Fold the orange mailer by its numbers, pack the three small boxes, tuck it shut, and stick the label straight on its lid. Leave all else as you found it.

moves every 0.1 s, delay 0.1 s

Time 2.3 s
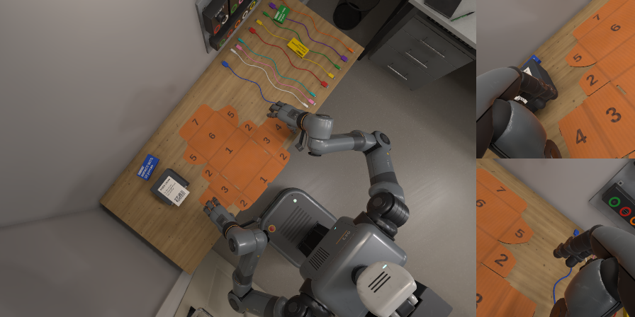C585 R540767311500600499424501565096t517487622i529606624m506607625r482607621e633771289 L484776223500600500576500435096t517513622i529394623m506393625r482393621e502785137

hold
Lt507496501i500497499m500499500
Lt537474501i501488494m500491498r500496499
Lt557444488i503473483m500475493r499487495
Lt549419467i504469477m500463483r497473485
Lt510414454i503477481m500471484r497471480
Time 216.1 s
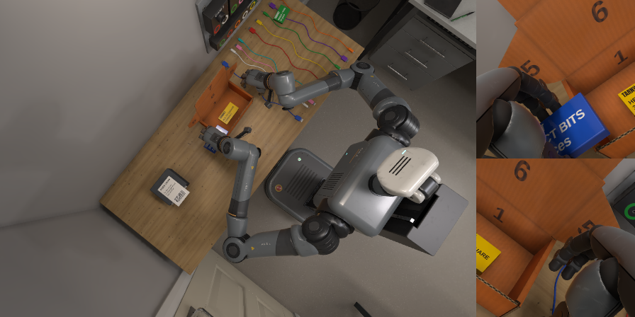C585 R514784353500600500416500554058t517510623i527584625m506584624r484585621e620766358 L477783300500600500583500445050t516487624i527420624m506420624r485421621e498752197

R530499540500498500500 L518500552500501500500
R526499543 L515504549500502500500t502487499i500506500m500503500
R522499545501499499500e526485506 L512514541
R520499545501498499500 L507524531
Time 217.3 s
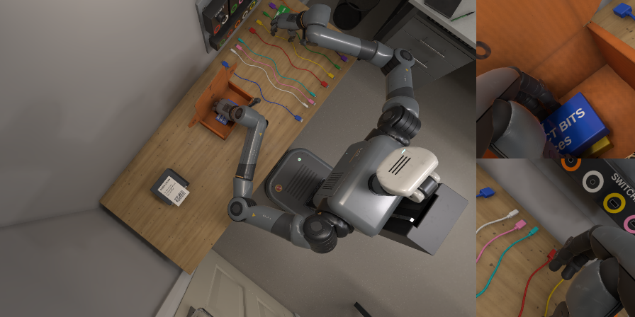C585 R546783414500600500412500548058t517510623i527584625m506584624r484585621e647751364 L486804332500600500582500443050t517486624i527420625m506420625r485421621e502760226

R519499547500498500500
R519499547
R519499547501499500500
R517499540501499500500
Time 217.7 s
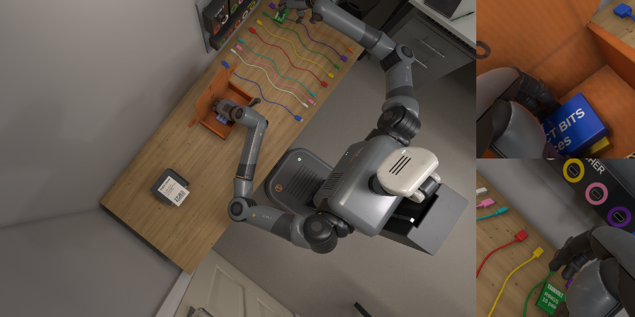C585 R555783435500600499411500546058t517510623i527584625m506584624r484585621e642747367 L486804332500600500582500443050t517486623i527420625m506420625r485421621e502760226

R509500522
hold
R500500500
hold
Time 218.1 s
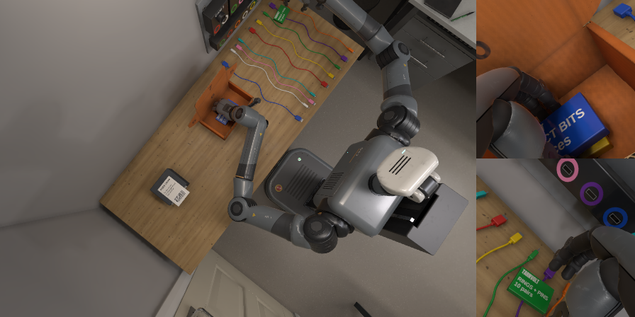C585 R558783443500600500411500545058t517510623i527584625m506584624r484585621e640746368 L486804332500600500582500443050t517486623i527420625m506420625r485421621e502760226

L501503500t500492500i500505500m500502500
Lt500498500i500501500m500501500r500501500
Lt500501500i500499500m500499500r500499500
L500502499t500501500i500499500m500498500r500498500
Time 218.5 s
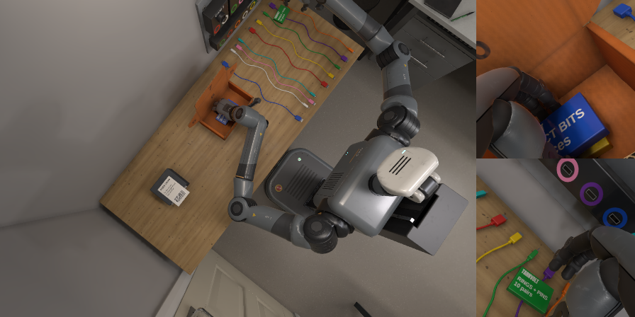C585 R558783443500600500411500545058t517510623i527584625m506584624r484585621e640746368 L486805332499600500582500443052t517488623i527419625m506420625r485421621e502760226

Lt500502500i500498500m500498500r500497500
Lt500502500i500498500m500497500r500497500
Lt500506500i501494500m500495500r499494500
L500500500i500495500
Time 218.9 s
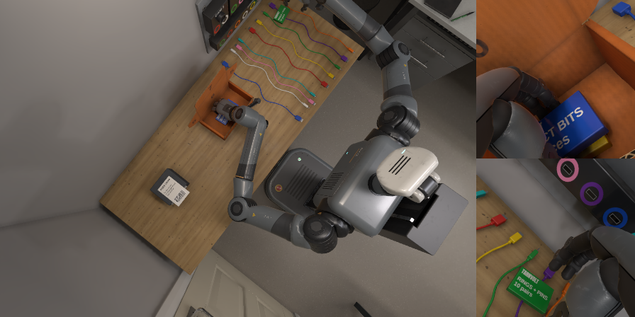C585 R558783443500600500411500545058t517510623i527584625m506584624r484585621e640746368 L486805332500600500582500443057t517490623i527417625m506416625r484417621e502760226

Lt500503500i500498500
hold
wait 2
R495506502t500497500i500502500m500502500r500502500 L500485500t500498500r500502500
R490513505 L500471500t500494500i500503500m500502500
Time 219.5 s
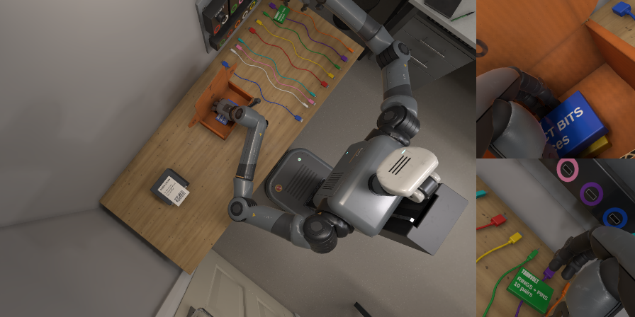C585 R558783443500600500411500545058t517510623i527584625m506584624r484585621e639746368 L486805332500600500582500443064t517494623i527413625m506413625r484413621e502759226

R488517507500501500500i500502500 L501462498t500498500i500502500
R488517507 L502462493500500499500
R489515506500501500500 L496467479503501497500e490490478
R490515505 L489476465506502495500
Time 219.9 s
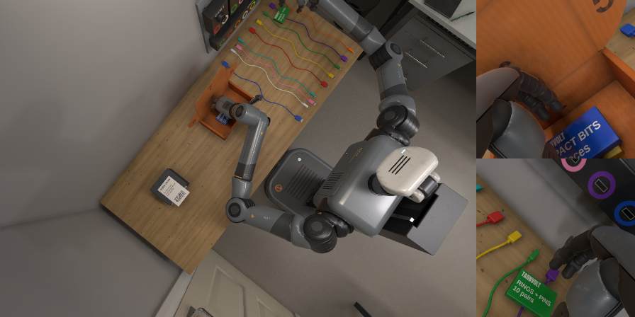C585 R554789446500600500411500546062t517507623i527586625m506586624r484586621e633748368 L487790331500600500582500443059t517491623i527415625m506415625r484415621e500756226

R491514503 L482486454507503493500
R493514502501501500500 L478493449507503492500
R495514503 L477495449508503492500
R497514503 L477495450508503492500e509488438
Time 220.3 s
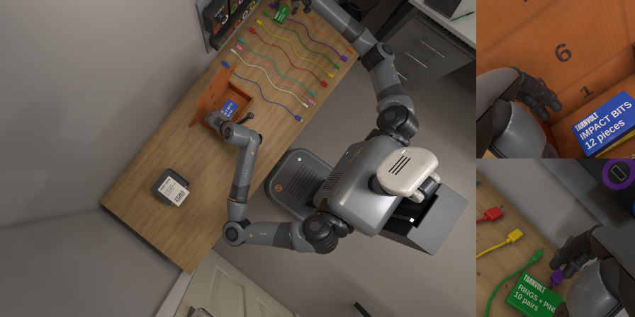C585 R549797448500600500412500547062t517507623i527586625m506586624r484586621e626750368 L479783310511599512579498439060t517491623i527415625m506415625r484415621e499754196

R498513501 L476495451508503492500
R499512500 L472495452508503492500
R500512500 L466497459508503492500
R500511500 L458497466509503492500
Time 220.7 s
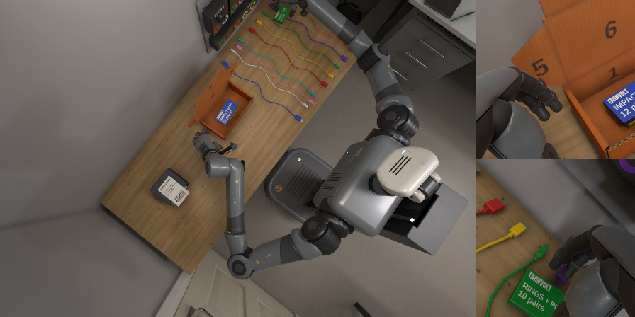C585 R549802448500600500412500547062t517507623i527586625m506586624r484586621e623751367 L468781289523594523576497435060t517491623i527415625m506415625r484415621e504747175

R500508501 L452499476509503491500
R500506501 L448500483508503492500
R500505500 L446500487508503492500
R500505500 L448501488508503492500
